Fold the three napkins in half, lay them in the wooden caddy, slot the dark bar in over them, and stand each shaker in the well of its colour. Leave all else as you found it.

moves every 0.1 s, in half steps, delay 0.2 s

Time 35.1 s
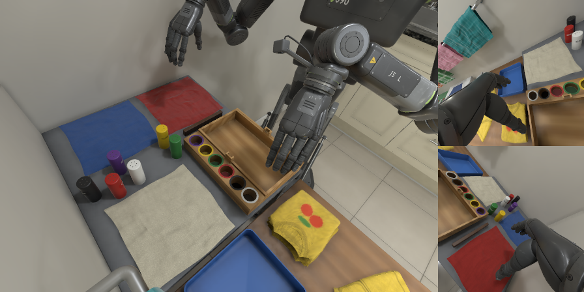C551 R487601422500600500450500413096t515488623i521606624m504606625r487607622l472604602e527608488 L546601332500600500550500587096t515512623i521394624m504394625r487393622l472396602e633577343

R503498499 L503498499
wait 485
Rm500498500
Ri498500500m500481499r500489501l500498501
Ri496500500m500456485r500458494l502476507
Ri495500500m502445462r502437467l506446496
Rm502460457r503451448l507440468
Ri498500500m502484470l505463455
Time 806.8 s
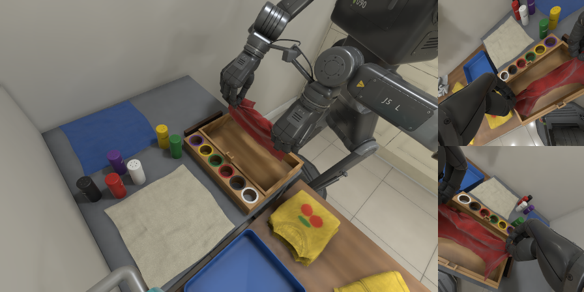C551 R525613382505600502424505435000t518547621i521560626m503552624r487550622l473552609e553598468 L554613348525593528572463559000t517454621i518441626m504447623r487449622l473447609e617561294

R510508511 L510506511
R511510512 L512508510
R511510512 L512510510
R511512512 L512512510
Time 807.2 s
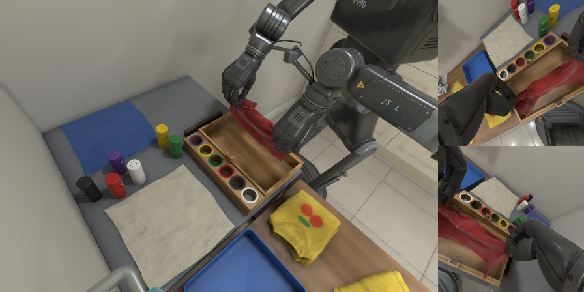C551 R527615384505600502424505435000t518547621i521560626m503552624r487550622l473552609e554599469 L556614349526593528572463559000t517454621i518441626m504447623r487449622l473447609e617561294

R511514512 L513514513
R513516513 L513516513
R513518513 L513518513
R513520513 L513520513
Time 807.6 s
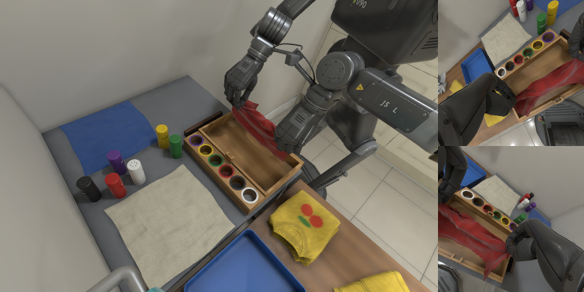C551 R529618385505600502424505435000t518547621i521560626m503552624r487550622l473552609e556601472 L558617351525593528572463559000t517454621i518441626m504447623r487449622l473447609e618563294

R513524513 L513524513
R510526511 L510526511
R506526509 L506526509
R502526504 L502526504
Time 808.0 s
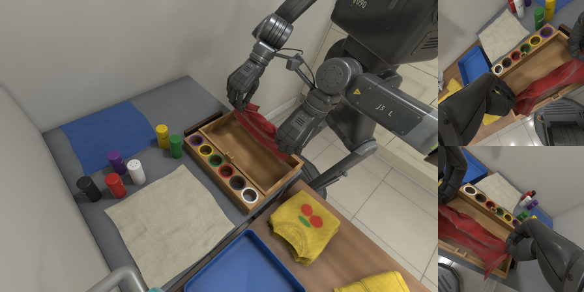C551 R531622388505600502424505435000t518547621i521560626m503552624r487550622l473552609e558603475 L560622353526593528572463559000t517454621i518441626m504447623r487449622l473447609e619565295

R496526500499500502500 L497526498
R492528495498500503500 L490526494499500502500e499504502
R488528490495500504500 L487526491498500503500e496502502
R486526489495500504500 L483526489
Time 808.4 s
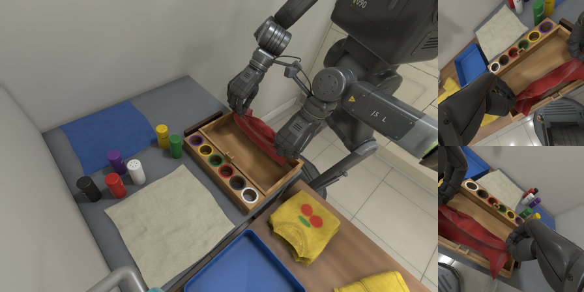C551 R532627388505600502424505435000t518547621i521560626m503552624r487550622l473552609e561604477 L561627354526593528572463559000t517454621i518441626m504447623r487449622l473447609e619567296

R486526489495500504500m501493497 L483526489496500502500
R486526489497500505500 L485526490495500504500
R486524489497500505500 L486522489495500504500
R488522490497500505500l500499500 L488522490495500504500
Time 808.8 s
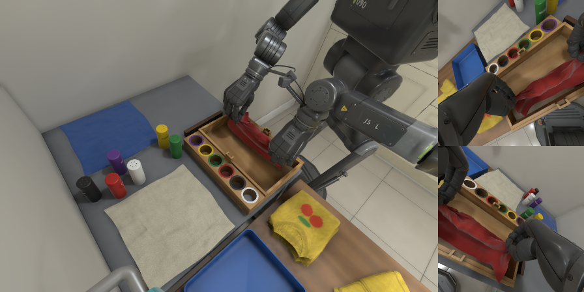C551 R529633385502600499424501435000t518547621i521560626m504552624r487550622l473552609e562605477 L557633351524593526572464559000t517454621i518441626m504447623r487449622l473447609e618569297

R489522488496500507500 L487522491495500504500
R488522490496500507500 L487520491495502504500
R488520490497500505500 L487520491495502504500
R489518491497500505500 L487518491494500506500
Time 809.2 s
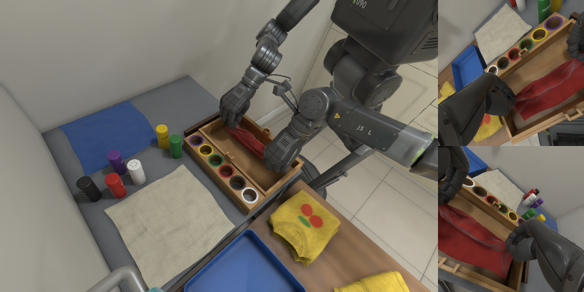C551 R526638383499600497424497435000t518547621i521560626m504551624r487550622l473552609e563606476 L554638349522595523573468560000t517454621i518441626m504447623r487449622l473447609e618570298

R489518491497500505500 L488518492
R491518492497500505500 L488516492497500505500
R491516492496500507500 L490516494497500505500
R491514492 L490512496494500506500
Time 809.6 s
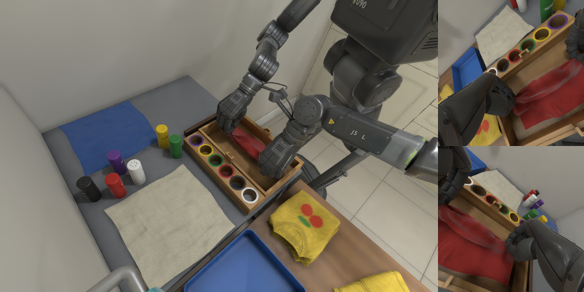C551 R523643380495600496424493435000t518547621i521560626m504551624r487550622l473551609e564607474 L551643346519596520574472561000t517454621i518441626m504447623r487449622l473447609e617572299

R492512495495500504500 L490512496
R492510495495500504500 L492510495497500505500
R493508496 L493508496
R495506497498500503500 L495506497498500503500
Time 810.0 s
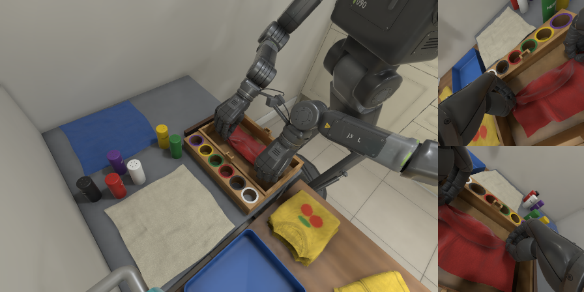C551 R521646378492599493424489435000t518547621i521560626m504551624r487550622l473551609e565607473 L549646345516597518575476562000t517454621i518441626m504447623r487449622l473447609e617574300

R497506498498500503500 L495506497498500503500
hold
hold
hold
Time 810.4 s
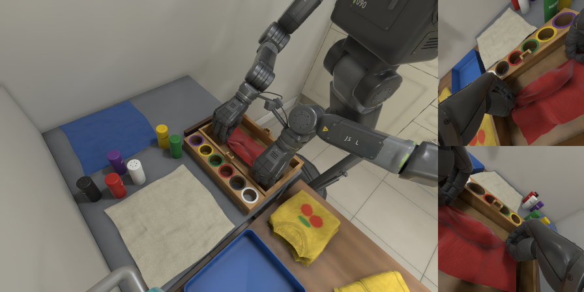C551 R520648377490599491425487436000t518547621i521560626m504551624r487550622l473551609e566608473 L548648343514598516576479562000t517454621i518441626m504447623r487449622l473447609e617575300

hold
hold
R500498504 L500498504
R498498506 L500498507
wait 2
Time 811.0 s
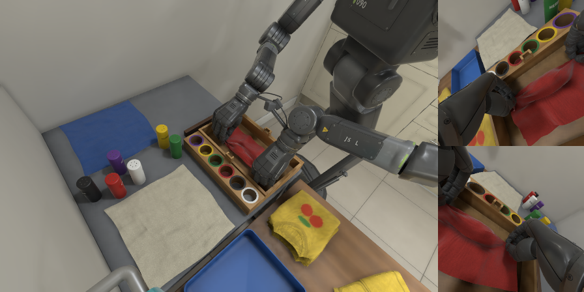C551 R519648377490599491425486436000t518547621i521560626m504551624r487550622l473551609e566608473 L547648343514598516576479562000t517454621i518441626m504447623r487449622l473447609e617575300

hold
R500504500495500504500 L500502500495500504500
R498508499492500509500 L500506500492500509500m500505498
R497510501490500512500t500516493i499483494m501497498r500502500l500502500 L501508503491500511500t501485493i502517494m500503499r500498500l499498500
R499504502491500511500t498501500i500491498m500502500r500505500l500505500e510506511 L501504503491500511500t499500500i503508498m500497501r500494500l500495500
